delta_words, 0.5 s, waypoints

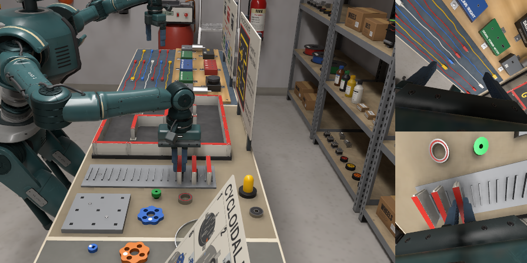R -35 562 909, 0 100 1, -100 0 -2, 12. L -177 410 1724, 0 100 0, 59 0 -81, 110. Base. Camera 1448, 1 45 90, 100 -3 0

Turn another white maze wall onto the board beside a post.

R up 15 close 12 L right 0
